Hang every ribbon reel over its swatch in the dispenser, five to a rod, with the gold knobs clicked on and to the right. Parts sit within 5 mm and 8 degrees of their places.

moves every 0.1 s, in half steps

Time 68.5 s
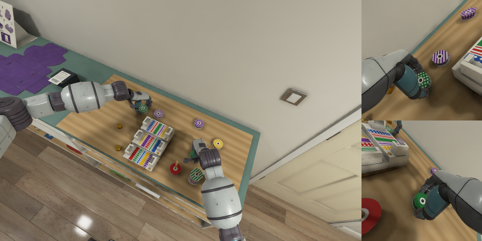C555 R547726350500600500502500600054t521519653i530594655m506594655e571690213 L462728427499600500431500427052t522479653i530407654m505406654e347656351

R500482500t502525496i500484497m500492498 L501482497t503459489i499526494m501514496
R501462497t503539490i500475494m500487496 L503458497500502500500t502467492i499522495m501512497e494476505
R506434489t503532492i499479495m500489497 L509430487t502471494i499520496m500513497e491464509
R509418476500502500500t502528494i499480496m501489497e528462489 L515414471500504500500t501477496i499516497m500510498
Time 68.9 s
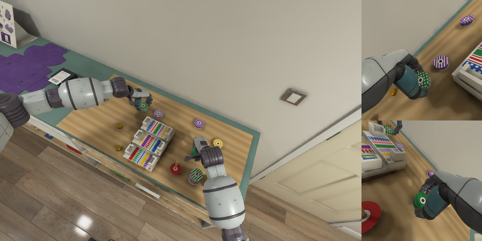C555 R547717349500600501502499600050t522523653i530593654m505593654e572687213 L463719425499600500430500428050t522478653i530408654m505407654e345652352

R518412459t501521496i499484497m501491498 L524412452500506500500t501484497i500511498m500508498
R524412447500502500500t501515498i499488498m501493499 L533412438500508500500t501488498i500508499m501506499
R528420436498502501500t500511498i499491499m501495499 L540422429498508501500t500491499i500506499m501504499
R530424431498504501500t500508499i499493499m501496499 L541426426498508501500t500493500i499504500
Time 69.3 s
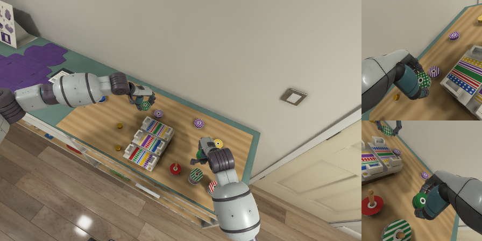C555 R552700338501600501504499600051t521521653i530593655m506593655e579678206 L470702413499600501427500432052t522480653i530408654m506407654e344646353

R534428427t500507499i500494499m500497499 L545434422498508501500t500493500m500503500
R536436421500504500500t500506500i500495500 L548446414500510500500t500492499e516480510
R538444416499504503500 L551466406498512501500e520486510
R539452412499504503500t501509499i499494499 L550476404498512501500t500493499i500504499e524494509
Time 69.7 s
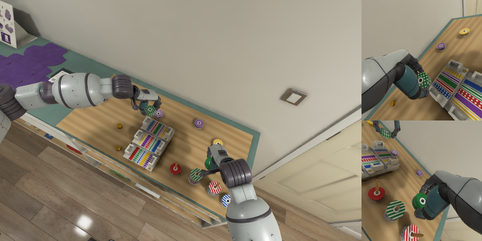C555 R559688322500600501507499600052t521520654i530593655m505592654e585667191 L480692395499600501422500437052t522480653i530407655m505407655e347643355

R542468410498504501500t501510499 L554486402498512501500t500494499i500503499e532502507
R540486411498506501500t501509499i499495499 L554490402500512500500e536504507
R534502425 L556492401500512500500t500493499i500504499e541504508
R525508444t501510499i500494499m501497500 L554492402498510501500t500489499i500506500m501505499e544506508
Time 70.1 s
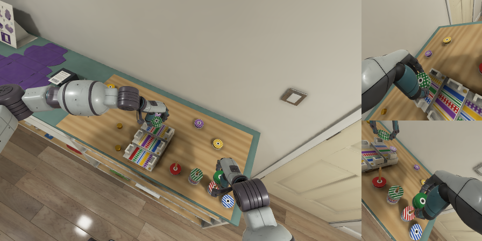C555 R566686305500600500510500600052t521520653i530593655m505592654e588649170 L491690376499600501417500443052t522480653i530408654m505407655e353643356

R513506472500500500500 L554490402498512501500t500487498i500507499e549504510
R507504490 L554492402498512501500i500508499m501506498e553506509
L554490402500512500500t501488499i499507499e556506507
Rt500509499 L554488402500512500500t501490499i499506499m500505499e561504507
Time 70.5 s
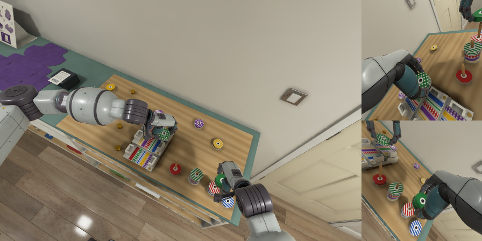C555 R567686303500600501510499600052t521520653i530593655m506592655e588643165 L501688356499600501413500450052t522480653i530408655m506407655e364644358

L553492401498512501500t500491499i499505499m500504499e564504506
Rt500508499i499495499 L553492401497512499500e568504504
L555490404499510498500t500491499i500504499
L551500406500510500500
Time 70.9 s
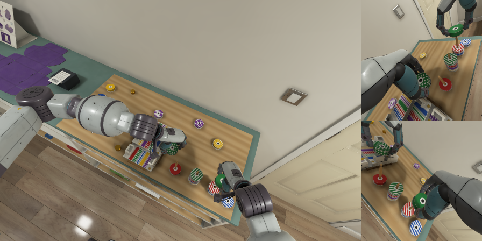C555 R567686303500600500510500600052t521520653i530593654m506592655e588643165 L512687336500600501410500457052t522480653i530408654m506407655e377645359

Rt501509499 L543506421500510500500
Rt501510499i499494499 L531508444500508500500t500489499i500506500
L515506471m500505499
L506502489t500488499i500506499
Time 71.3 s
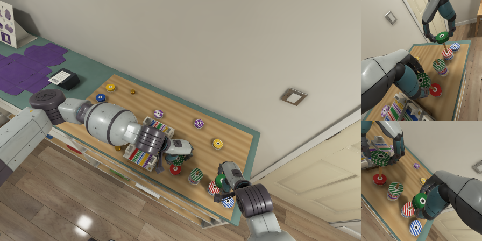C555 R567686303500600501510499600052t521520653i530593654m506592655e588643165 L518688326499600501408500461052t522480653i530408655m505407655e387648358

Lt500490499
L498500501t500492499i499504499m501504499
Lt500493499
hold
R500502500 L500502500t500490499m500504499
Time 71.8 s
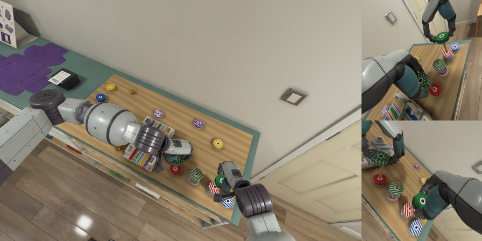C555 R567686303500600501510499600052t521520653i530593654m506592655e588643165 L518688326500600501408500461052t522480653i530408654m506407655e387648358

R500514500 L501516502t501489499i500506499
R501530502 L503534501t501488499m500505499e498512496
R501544502 L503552501e497522495
R501550502 L503566501t500489499e494532492
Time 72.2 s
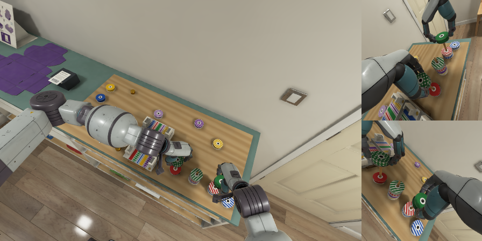C555 R567691303500600501510499600052t521520653i530593654m506592655e588645165 L518693326500600501408500461052t522480653i530408654m505407655e387650357

R500568500 L500588500e491548486
R500580500 L500600500t500491499i500505499m500504499e490554483
R499578498 L497596499e490552483
R500562500 L500574500t500492499i500504500e491540486
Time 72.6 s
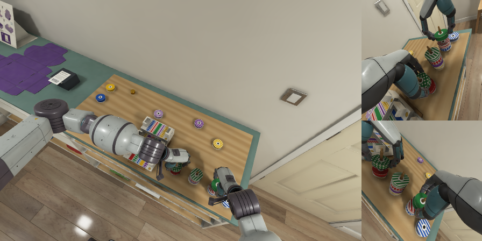C555 R567706303500600500510500600052t521520653i530593654m506592655e586650164 L518712326499600500408499461052t522480653i530408654m505407655e385660354

R500534500 L500540500t500491499
Li499505500
hold
Lt500492499i499504499
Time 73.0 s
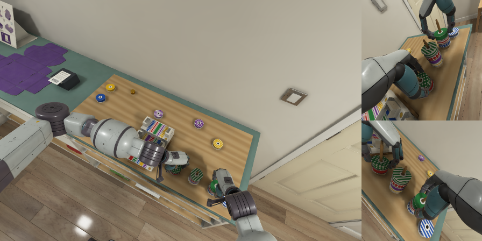C555 R567710303500600501510499600052t521520653i530593654m506592655e586652164 L518717326499600501408500461052t522480653i530408655m505407655e385663353

R500500500 Lt500493499i500504499m501503499
R500502500t500505500i500497500m500498500 Lt500496500i500502500m500502500
R500504500t499500500i500499500m500499500 L500504500t500499500i500500501m499500500
R500504500t500499500i500501500m500501500 Lt500501500i500499500m500499500
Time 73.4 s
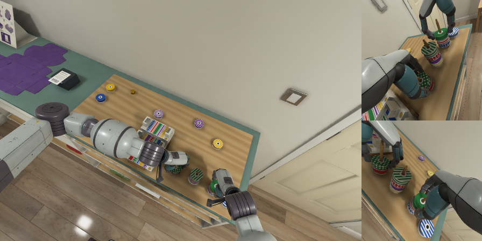C555 R567710303500600501510499600053t521520654i530593655m506592655e586652164 L518717326500600501408500461053t522480653i530407655m505407655e385663353

hold
R500492500t500499500i500501500m500502500 L500490500t500501500i500499500m501499500
R500476500i500502500 L501474502t500501500i500498500m500498500
R502448499t500495500i500506500m500506500 L501444502t500505500i500495500m500495500
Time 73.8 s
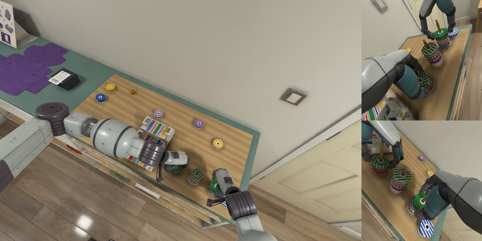C555 R567709303500600501510499600056t521518654i530594655m505594655e586651164 L518715326500600501408500461056t522482653i530406655m505405655e385662354

R502422499t500493500i500509500m500510500 L500418500t500507500i500491500m500492500e508454516
R505406497500502500500t500493500i500508500m500510500 L498398501t500507500i500491500m500491500e508442518
R509408491t500497500i500505500 L494396505t500504500e504440518
R523426483500504500500 L483410516500496500500t500501500e490448516
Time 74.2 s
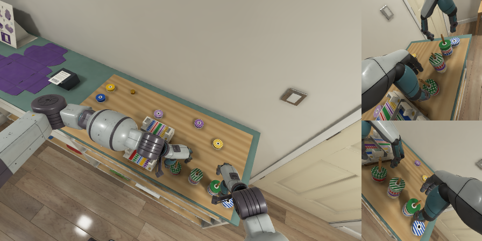C555 R568694303500600501511499599072t521511654i530603655m505604655e588643164 L518700327500600501408500461071t522488653i530397655m505397655e386652357

R539456471500506500500 L468436530500494500500
R554492460500508500500 L449466548498490501500
R560524454500510500500 L428490564498488501500
R553556458498508501500 L416504576500486500500
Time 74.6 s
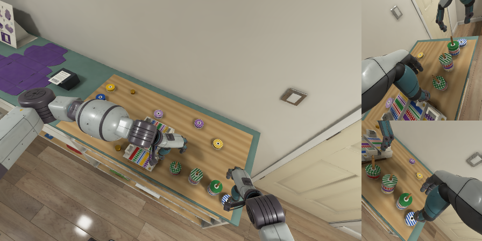C555 R578689295500600501516499599073t521511654i530604655m505605655e588622156 L509688335500600500411500455073t522489653i530396655m505395655e376647358

R541584470500506500500 L412512581500486500500e400492493
R530602479500504500500 L414514581501486502500e403488490
R520610486 L417512582501484502500e406488486
R513598490500502500500 L416512581501484502500e408492481
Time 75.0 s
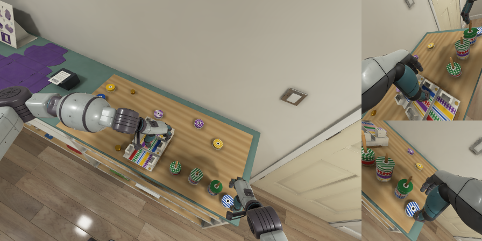C555 R584705291500600500519500598073t521511654i530604655m505605655e588619155 L493690350500600501415500448073t522489653i530396655m505395655e355646356

R506580493 L415514579500484500500e410492478
R504548498 L413510580500486500500e414490476
R500522500 L412512581500486500500e418488474
L412516581500486500500e423490472
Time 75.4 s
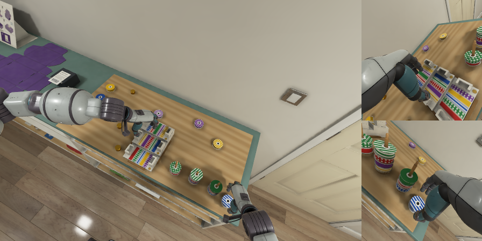C555 R585719290500600501519499598073t521511654i530604655m505605655e587628155 L473693367500600501421500438073t522489653i530396655m505395655e338644352

L413514580500484500500e427490470
L414516577501484502500e434490471
L414520577501484502500e438490471
L415522579500486500500e443492471
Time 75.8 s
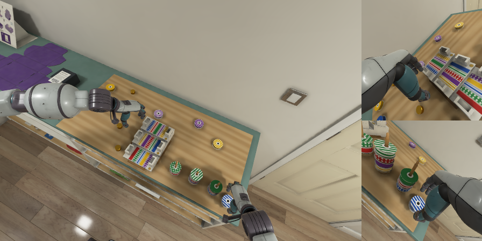C555 R585719290500600501519499598073t521511654i530604655m505605655e587628155 L456697383499600500429500430073t522489653i530396655m505395655e324642346

L416522581500486500500e447492472
L415526579500486500500e454494473
R500500500 L415522579501484502500e457492474
L414524577500484500500e462492476
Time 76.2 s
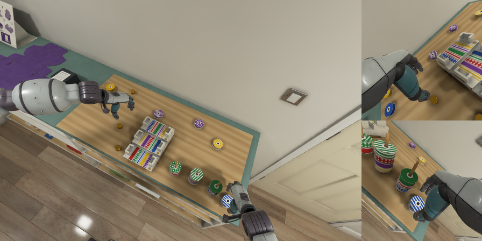C555 R585719290500600501519499598073t521511654i530604655m505605655e587627155 L439701399499600500436499423073t522489653i530396655m505395655e314640340

L414524577500484500500
L414524577500486500500
L415524579503486501500
L415524579503486501500
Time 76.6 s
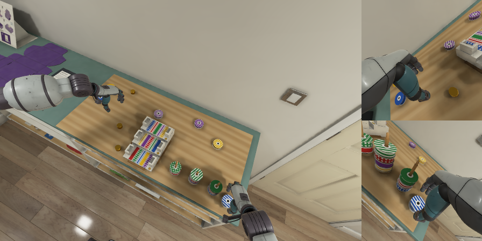C555 R585719290500600501519499598073t521511654i530604655m505605655e587628155 L422706414499600500444499417073t522489653i530396655m505395655e308640336

L417524578500484500500e484494490
L417524578500484500500e488494492
L415522579503486501500e490496493
L416526576503486501500
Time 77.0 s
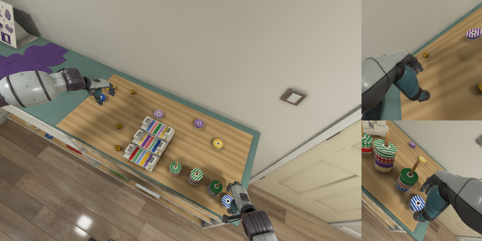C555 R585719290500600501519499598073t521511654i530604655m505605655e587627155 L405711430499600499453499412073t522489653i530396655m505395655e306639334

L420530574502486499500
L434538561500488500500
L452544544501492502500
L475536522
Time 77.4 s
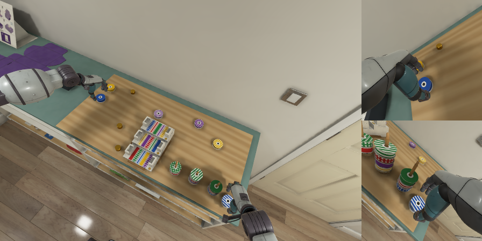C555 R585719290500600501519499598073t521511654i530604655m505605655e587627155 L391718442499600499460499408073t522489653i530396655m505395655e306641334

L490522507503498501500
L498504501
hold
hold
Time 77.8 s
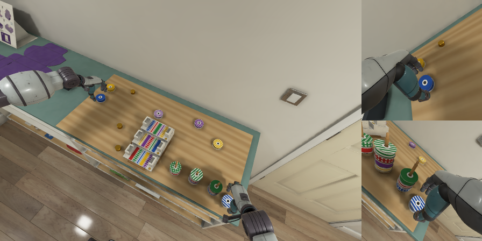C555 R585719290500600501519499598073t521511654i530604655m505605655e587627155 L389720443499600500461500408073t522489653i530396655m505395655e306642334

R500522500t500502500i500498500m500498500 L503520501t500498500i500501500m501502500
R498540501t500505500i500495500m500494500 L503540501t500495500i500504500m501506500
R498544501t500509500i500491500m500491500 L502546499t500491500i500508500m500509500
R501528502t500510500i500495500m500494499 L500530500t500490500i500510500m500506500e506504504
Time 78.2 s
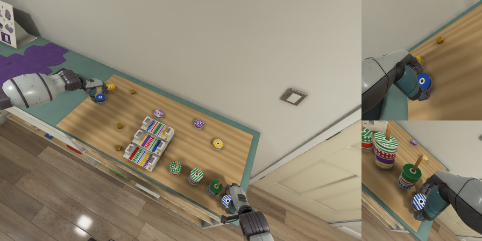C555 R585725290500600500519500598064t521515654i530599655m505600655e587633156 L390726443499600500461500408064t522484653i530399655m506400655e308645335

R500514500t500503500i500495500m500494499 Lt500496500i500505500m500506500
Rt500503500i500496500m500495500 Lt500497500i500505500m500505500
Rt501506499i500494500m500497500 L499502498t500493499i500506499m500503499
R500496500t502527494i500483497m501492498 L500498500t502474495i500518497m500508498
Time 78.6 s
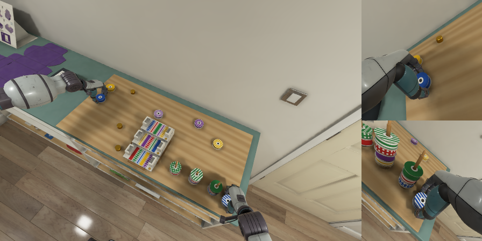C555 R585726290500600501519499598054t521520654i530595655m505594655e587634156 L390728443499600500461500408054t522480654i530406655m506406655e308644335

R500482500t504544487i499473493m501487496 L502480499t503459488i499527493m500512496
R501460502t503538489i499475494m501488496 L506458495t503465491i499523495m500511497
R500434500t503533492i499477495m500487497 L518440483500502500500t502470493m501512497
R497416499t502525495i499481497m500490498 L534438469500506500500t501477495i499518496m501509498
